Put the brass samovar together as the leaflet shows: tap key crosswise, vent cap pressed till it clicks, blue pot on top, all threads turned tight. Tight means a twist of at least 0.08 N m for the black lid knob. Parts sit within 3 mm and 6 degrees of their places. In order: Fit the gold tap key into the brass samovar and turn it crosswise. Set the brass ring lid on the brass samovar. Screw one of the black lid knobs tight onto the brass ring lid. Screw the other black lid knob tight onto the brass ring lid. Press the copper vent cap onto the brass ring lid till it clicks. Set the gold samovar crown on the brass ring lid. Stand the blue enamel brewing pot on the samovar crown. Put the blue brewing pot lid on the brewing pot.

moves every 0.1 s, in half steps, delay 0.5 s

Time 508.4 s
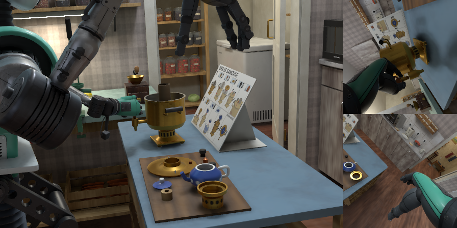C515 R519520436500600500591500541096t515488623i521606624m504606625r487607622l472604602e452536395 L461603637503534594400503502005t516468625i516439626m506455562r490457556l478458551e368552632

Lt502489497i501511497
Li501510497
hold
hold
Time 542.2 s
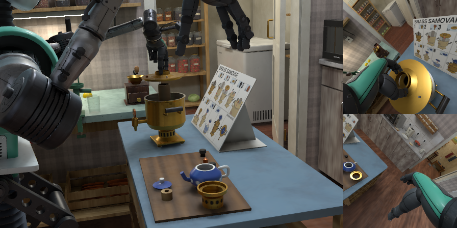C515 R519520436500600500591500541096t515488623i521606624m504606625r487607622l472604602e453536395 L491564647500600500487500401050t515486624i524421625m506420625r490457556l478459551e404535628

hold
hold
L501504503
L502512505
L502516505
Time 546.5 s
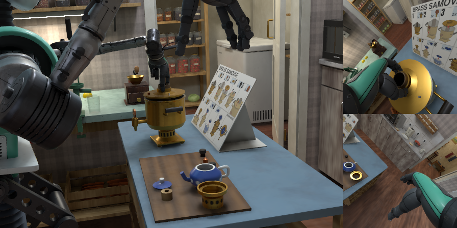C515 R519520436500600500591500541096t515488623i521606624m504606625r487607622l472604602e453536395 L492582648500600500488500401050t515486624i524421625m506420625r490457556l478459551e403542627

L500510500
L498508499
L500498500
L500498500
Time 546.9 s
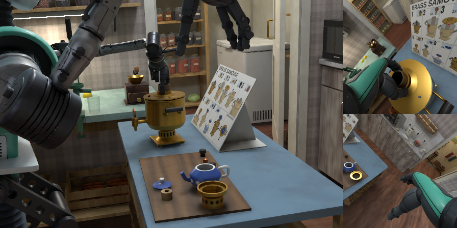C515 R519520436500600500591500541096t515488623i521606624m504606625r487607622l472604602e453536395 L492584648500600500488500401050t515486624i524421625m506420625r490457556l478459551e402542627

hold
hold
hold
hold
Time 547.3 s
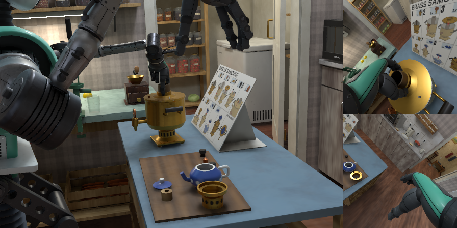C515 R519520436500600500591500541096t515488623i521606624m504606625r487607622l472604602e452536395 L492584648500600500488500401050t515486624i524421625m506421625r490457556l478459551e402543627

Lt500484498i499508499m500507499
Lt500495500i500502500m500502500
Lt500501500i500499500m500499500
Lt500501500i500499500m500499500
Lt500502500i500498500m500498500
Lt500502500i500498500m500498500
Lt500506500i500494500m500494500r500501502l500500501
Lt500508500i500491500m500492500r500501504l500501503
hold
Lt500503500r500501506l501502505
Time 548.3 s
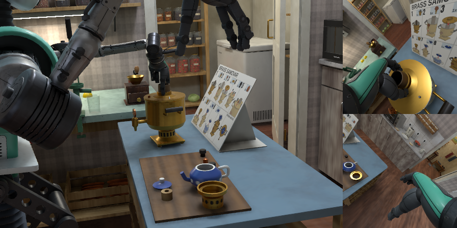C515 R519520436500600500591500541096t515488623i521606624m504606625r487607622l472604602e453536395 L492584648500600500488500401056t515489624i524418625m506418625r490457556l478459551e402543627

Ll501500503
Lr500500504l500500503
Lr500500502l500500502
Lr500500502
hold
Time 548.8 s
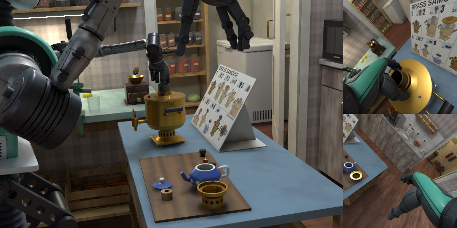C515 R519520436500600500591500541096t515488623i521606624m504606625r487607622l472604602e453536395 L492584648500600500488500401072t515497624i524410625m506410625r490459560l478460555e402543627

Ll501500501
hold
L500496500
L498480499
L498462499
L500446500
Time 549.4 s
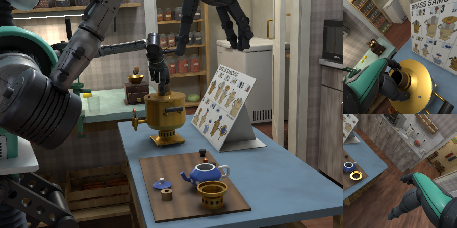C515 R519520436500600500591500541096t515488623i521606624m504606625r487607622l472604602e453536395 L492584648500600500488500401072t515497624i524410625m506410625r490459565l479460559e402543627

L501440498
L501450498
L500464500
L499482502
hold
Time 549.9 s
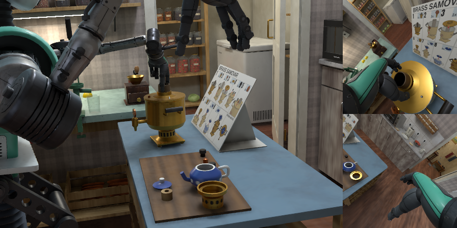C515 R519520436500600500591500541096t515488623i521606624m504606625r487607622l472604602e453536395 L492577648500600500488500401072t515497624i524410625m506410625r490459566l479460559e403540627

hold
hold
Lt500501500i499499500m500501500
Lt500504500i497495500m499516495
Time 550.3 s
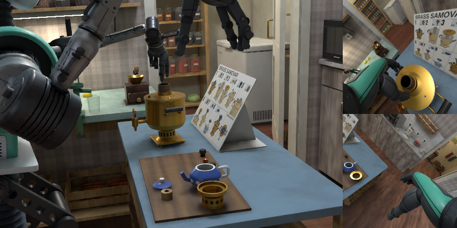C515 R519520436500600500591500541096t515488623i521606624m504606625r487607622l472604602e453536395 L492569648500600500488500401072t515497624i524410625m506410625r490459566l479460559e404538627

Lt500510500i494489500m499537478
Lt500513499i494490500m500541461
Lt500511498i494491498m500527460
Li498496498
Li498497499
Lt500501500m501501494
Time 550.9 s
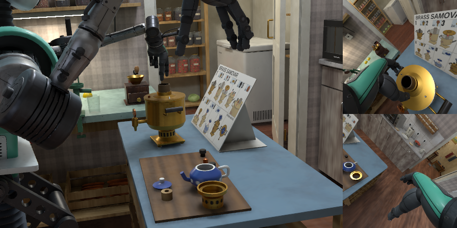C515 R519520436500600500591500541096t515488623i521606624m504606625r487607622l472604602e453536395 L492569648500600500488500401070t515502625i521403626m506429618r490459566l479460559e404538627

hold
hold
L501498498t500499500i500501500m500500499
L506496488500508500500t500494501i500506501
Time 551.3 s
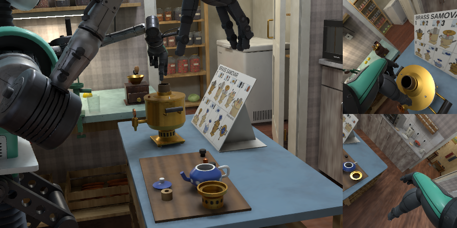C515 R519520436500600500591500541096t515488623i521606624m504606625r487607622l472604602e453536395 L492569648500600500488500401070t515512623i516397625m506456579r490459566l479460559e404538627

L515494476500516500500t500489501i500511501
L524498463500524500500t500485501i500509500
L530504452500532500500t500486501i500506499
L532516447500536500500t500487500i500508499e504502497
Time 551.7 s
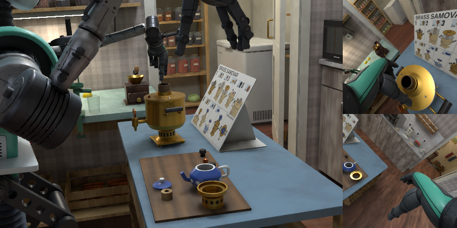C515 R519520436500600500591500541096t515488623i521606624m504606625r487607622l472604602e453536395 L492569648500600500488500401071t515512623i515396624m507457574r490459566l479460559e404538627

L533526445500538500500t500487500i500510500
L533538445500538500500t500488500i500511500
L533548445500536500500t499500500i500501500
L536552444498538499500t500495499i500506499m500500499
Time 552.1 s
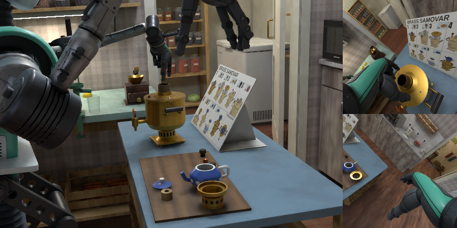C515 R519520436500600500591500541096t515488623i521606624m504606625r487607622l472604602e452536395 L497569640500600500471500404049t515497624i515410626m506457574r490459566l479460559e405538627

L536554444498538499500t500501500i500503500m500499500
L535556446500538500500t500497500i500505500
L533560445500538500500t500497500i500503500m500500501
L533562445499536497500t501488498i501512498m500500498r500500498l500500499e513520489
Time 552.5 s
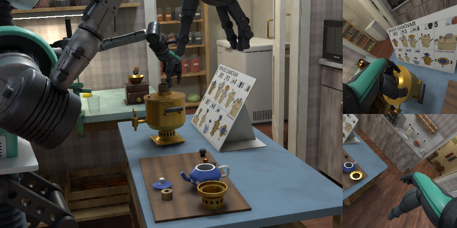C515 R519520436500600500591500541096t515488623i521606624m504606625r487607622l472604602e452536395 L504577629499600501446500416031t515484625i515420626m506457574r490459566l479460559e407541625

L534564443499536497500t501500500i500501500m500501500r500500501l500501501
L535568446498538499500t500494499i500507499m500500499r500500499l500501500
L533570445500538500500t499504501i499495501m500500501r500500501l500500501
L530566450500534500500
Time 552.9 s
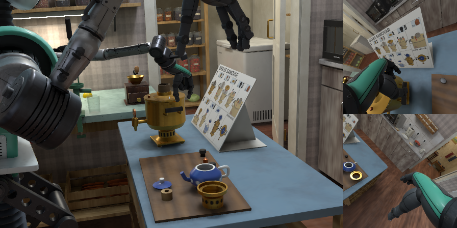C515 R519520436500600500591500541096t515488623i521606624m504606625r487607622l472604602e452536395 L511589617499600501425499434027t515483624i515424625m506456574r490459566l479460559e410546623

L528560456499530497500t500504501
L521546468499522497500
L512532477500514500500
L506516489500508500500
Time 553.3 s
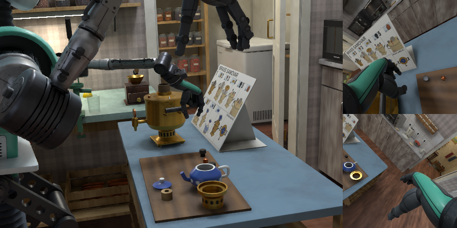C515 R519520436500600500591500541096t515488623i521606624m504606625r487607622l472604602e453536395 L519603605499600500410499457018t515477624i515430625m506456573r490459565l479461559e414551619

hold
hold
L500498500
hold
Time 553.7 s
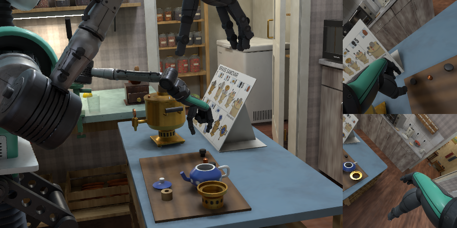C515 R519520436500600500591500541096t515488623i521606624m504606625r487607622l472604602e453536395 L524613597499600500404499473025t515481625i515426625m506456574r490459566l479461560e418556614

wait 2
L501512498
L500528496
L499542493
L499546493e502512492
L499546497
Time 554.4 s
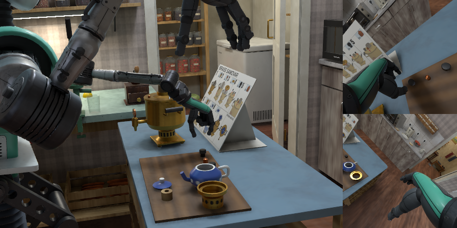C515 R519520436500600500591500541096t515488623i521606624m504606625r487607622l472604602e452536395 L524614597499600500403500475025t515481625i515426625m506456574r490459566l479461560e418556614

L501540498
L500534500
L498524499
L497514501
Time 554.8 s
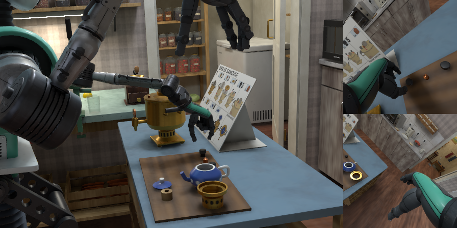C515 R519520436500600500591500541096t515488623i521606624m504606625r487607622l472604602e453536395 L524620596499600500403499475025t515481625i515426625m506456574r490459566l479461560e418559612

hold
hold
hold
L499498497
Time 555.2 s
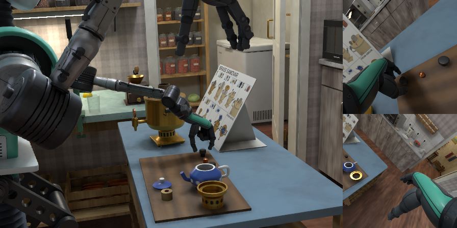C515 R519520436500600500591500541096t515488623i521606624m504606625r487607622l472604602e453536395 L524628596499600500403500475025t515481625i515426625m506456574r490459566l479461560e419562610

Lt500495500i500503500
L498500499t500493500i500505500
Li500505500
Lt500495500i500506500
Lt500495500i500506500
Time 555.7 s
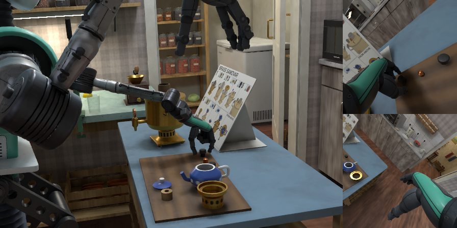C515 R519520436500600500591500541096t515488623i521606624m504606625r487607622l472604602e453536395 L524630595500600500403500475025t515481625i515426625m506456574r490459566l479461560e419562610

Lt500495500i500506500
Lt500495500i501506500
Lt500498499i500503499
Lt500494498i501507498m500500499r500500499l500500499
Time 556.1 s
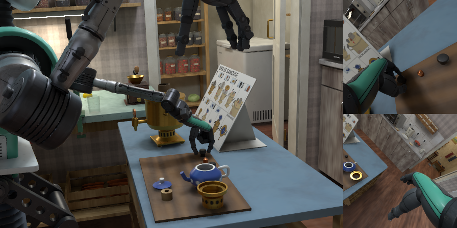C515 R519520436500600500591500541096t515488623i521606624m504606625r487607622l472604602e453536395 L524630595500600500403500475016t515474625i515430626m506456574r490459566l479461560e419562610

Lt500491497i501509497m500500497r500500497l501500497
hold
Lt501491498i501509498m500500497r500500497l501499497
Lm500500497r500500497l501500498
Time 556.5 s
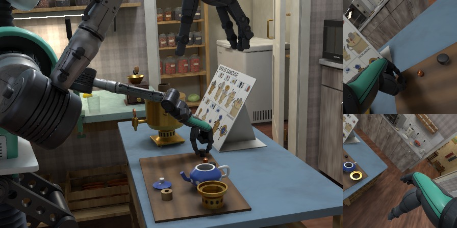C515 R519520436500600500591500541096t515488623i521606624m504606625r487607622l472604602e453536395 L524630595500600500403500475010t515471625i515435626m506456574r490459566l479461560e419562610

Lm500500497l500500498
Lm500500497r500500497l500500498
L500496500
L500482500m500500497r500499497l500499498
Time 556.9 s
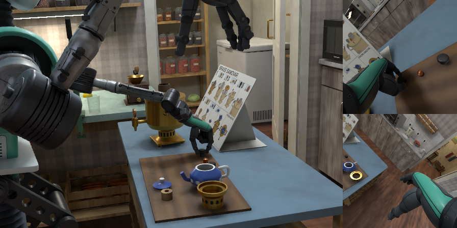C515 R519520436500600500591500541096t515488623i521606624m504606625r487607622l472604602e453536395 L524630595500600500403500475009t515470624i515436625m507456571r490459563l479461557e419562610

L499464502
L492444511m500500497r500499498l500499498
L484430521498498499500
L479420532e473462538
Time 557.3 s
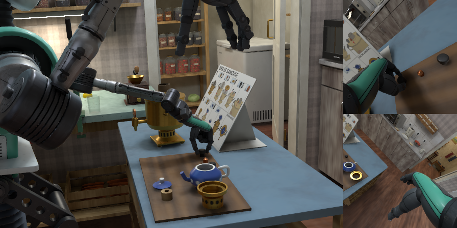C515 R519520436500600500591500541096t515488623i521606624m504606625r487607622l472604602e453536395 L524630595500600500403500475009t515470624i515436626m507456568r490460560l479460554e419562610

L473414538m500499498r499499499l500499499
L470412541500500500500
L470414541
L471414543500498500500
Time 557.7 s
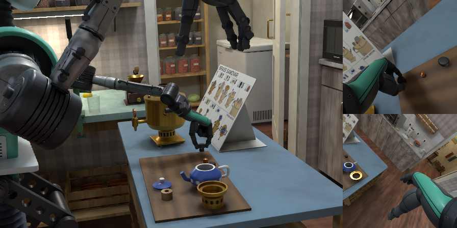C515 R519520436500600500591500541096t515488623i521606624m504606625r487607622l472604602e453536395 L523621597500600500403500474009t515470624i515436626m507456564r490459557l478459552e416558614

L469414547
L464420551
L461424554499498502500e462462525
L455434560
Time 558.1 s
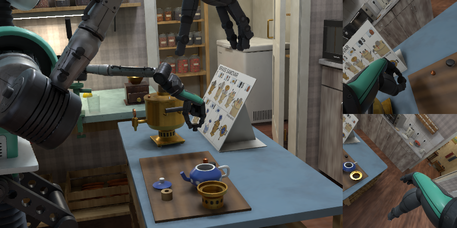C515 R519520436500600500591500541096t515488623i521606624m504606625r487607622l472604602e452536395 L517603604501600500404501474010t515470624i515436626m507455562r490458556l478458551e409550622

L453442564
L457456561500498500500
L464466551
L472478540
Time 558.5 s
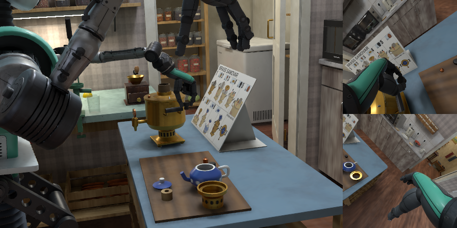C515 R519520436500600500591500541096t515488623i521606624m504606625r487607622l472604602e453536395 L510586615501600500404501472010t515470624i515436626m507455562r490458556l478458551e401543628

L481484528
L490492515
hold
hold
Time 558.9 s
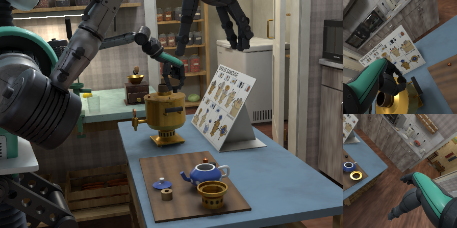C515 R519520436500600500591500541096t515488623i521606624m504606625r487607622l472604602e453536395 L500575627501600500404501471010t515470624i515436626m507455562r490458556l478458551e391540632

hold
hold
hold
hold
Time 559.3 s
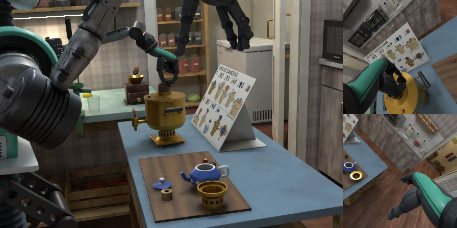C515 R519520436500600500591500541096t515488623i521606624m504606625r487607622l472604602e453536395 L497572632501600500404501471010t515470624i515436626m507455562r490458556l478458551e389539632

L499512497
L497524496
L497532496
L497532496
L497528496
L498520499
L499512502
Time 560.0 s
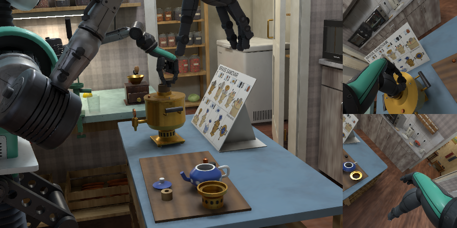C515 R519520436500600500591500541096t515488623i521606624m504606625r487607622l472604602e453536395 L497574632501600500404501471010t515470624i515436626m507455562r490458556l478458551e388540632

hold
L500500500
hold
hold
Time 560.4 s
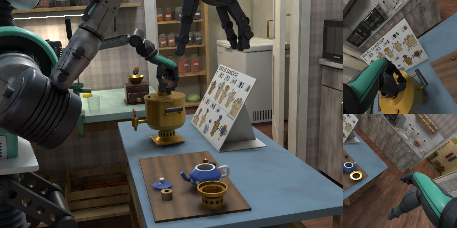C515 R519520436500600500591500541096t515488623i521606624m504606625r487607622l472604602e453536395 L496580631501600500404501471010t515470624i515436626m507455562r490458556l478458551e388542632

L500500500
L500504500
L500506500
L500506500
L500506500
L498506499
L498506499
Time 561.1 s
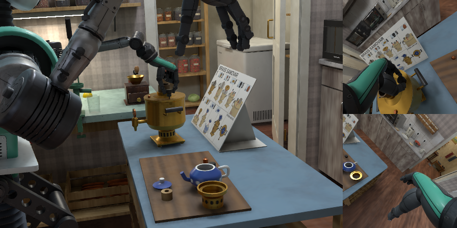C515 R519520436500600500591500541096t515488623i521606624m504606625r487607622l472604602e453536395 L496581632501600500404501471010t515470624i515436626m507455562r490458556l478458551e388542632

L500506500
L500506500
L500498500
L500498500t502492498r500499499
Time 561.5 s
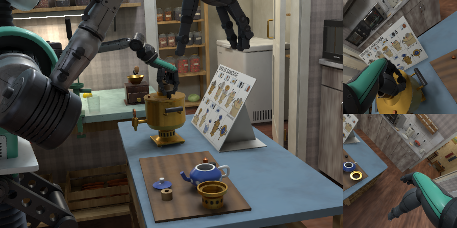C515 R519520436500600500591500541096t515488623i521606624m504606625r487607622l472604602e453536395 L497583632501600500404501471010t515470624i515436626m507455562r490458556l478458551e387542632

hold
hold
hold
hold
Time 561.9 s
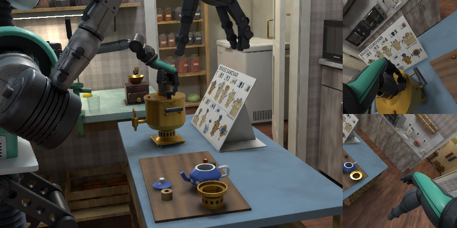C515 R519520436500600500591500541096t515488623i521606624m504606625r487607622l472604602e453536395 L496584631501600500404501471010t515470624i515436626m507455562r490458556l478458551e387543632

Lt500493498i501507498m500500501r500500501l500500501
Lt500502500i500497500m500500502
Lt500505500i500495500m500500503r500501502l500501502
Lr500501502
Lm500500502r500501502l501501502
Lm500501502r500500502
Ll501500502
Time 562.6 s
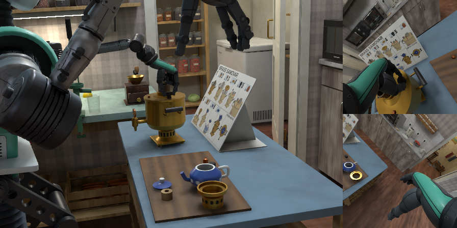C515 R519520436500600500591500541096t515488623i521606624m504606625r487607622l472604602e453536395 L496583632501600500404501471010t515471624i515436626m507455563r490457556l478458551e387543632

Lt500496500i500504500m500500502r500500501
Lt501491499i501509499r500500501
Lt501487498i501513498
Lt498489498i501512498r500500501
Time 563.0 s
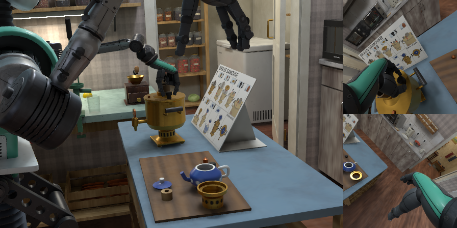C515 R519520436500600500591500541096t515488623i521606624m504606625r487607622l472604602e453536395 L496583631501600500404501471017t515475624i515431626m507456566r490458559l478459554e387543632

Li502511498
Lt497489498i503511497m500500501l500500501
Lt497489497i504511496
Lt497488497i505511496
Lt497487498i505511497
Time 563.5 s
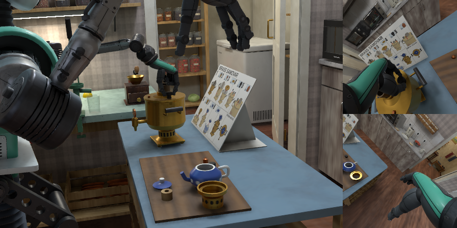C515 R519520436500600500591500541096t515488623i521606624m504606625r487607622l472604602e453536395 L496583631501600500404501471010t515470624i515436626m507455568r490458560l478459555e387543632

Lt497486498i503512497
Lt499486498i502512497
Lt500486498i500512497
Lt497498500i503502500
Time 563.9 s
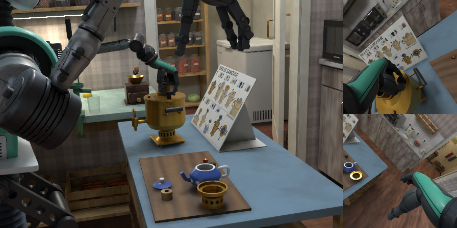C515 R519520436500600500591500541096t515488623i521606624m504606625r487607622l472604602e453536395 L496583631501600500404501471009t511470625i518437626m507455569r490458561l478459556e387543632

Lt496501500i504498500
Lt496502500i504497500
Lt499503500i501495500
Lt505506500i495493500
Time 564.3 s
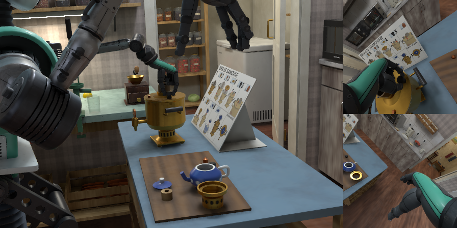C515 R519520436500600500591500541096t515488623i521606624m504606625r487607622l472604602e453536395 L496583631501600500404501471002t503465624i526442625m507455569r490458561l478459556e387543632

Lt512508500i489493500
Lt515507500i487495500
Lt511502500i491499500
Lt506495499i496506499
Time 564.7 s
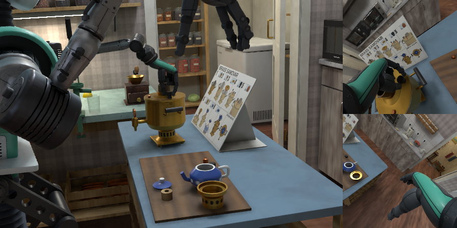C515 R519520436500600500591500541096t515488623i521606624m504606625r487607622l472604602e453536395 L496583632501600500404501471004t499467625i530440626m507455569r490458561l478459556e387543632

Lt502489498i500511498
Lt501487498i501513498
Lt498490498
Lt497490498i502511498
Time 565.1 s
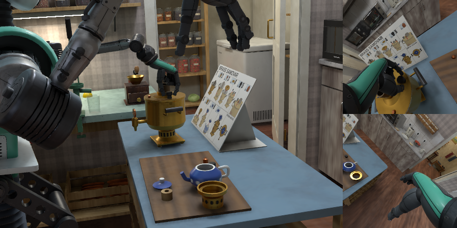C515 R519520436500600500591500541096t515488623i521606624m504606625r487607622l472604602e453536395 L496583631501600500404501471016t512474625i518432626m507455569r490458561l478459556e387543632

Lt496490497i503511497
Lt496489497i504511496
Lt496488497i504511496
Lt497487498i504512497
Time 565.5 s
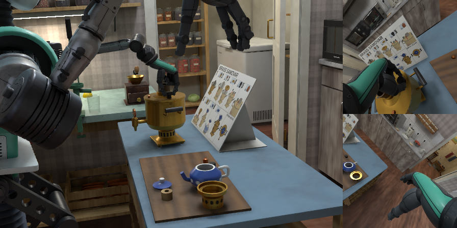C515 R519520436500600500591500541096t515488623i521606624m504606625r487607622l472604602e453536395 L497583631501600500404501471009t515470625i516436626m507455569r490458561l478459556e387543632

Lt498486498i503512497
Lt500486498i502511497
Lt501486498i500511497
Lt496499500i503499500
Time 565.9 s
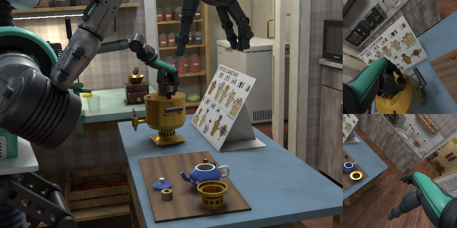C515 R519520436500600500591500541096t515488623i521606624m504606625r487607622l472604602e453536395 L496583631501600500404501471008t510470624i519438626m507455569r490458561l478459556e387543632

Lt495502500i505496501
Lt496503500i503495501
Lt502505500i498493500
Lt509507500i491493500
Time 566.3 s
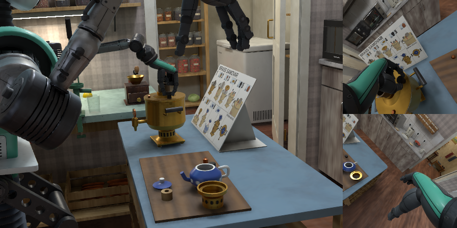C515 R519520436500600500591500541096t515488623i521606624m504606625r487607622l472604602e453536395 L496583631501600500404501471002t504466624i526442625m507455569r490458561l478459556e387543632

Lt514507500i487493500
Lt513504500i489497500
Lt508498499i494503499
Lt503491498i498510498
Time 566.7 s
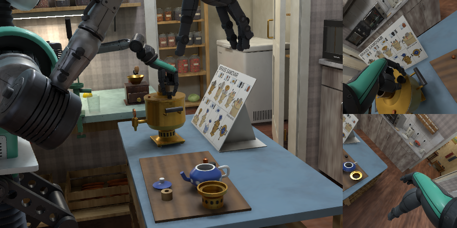C515 R519520436500600500591500541096t515488623i521606624m504606625r487607622l472604602e453536395 L496583632501600500404501471005t499468625i530439626m507455569r490458561l478459556e387543632

Lt501487498i500513498
Lt498490498i501512498
Li503511497
Lt497490498
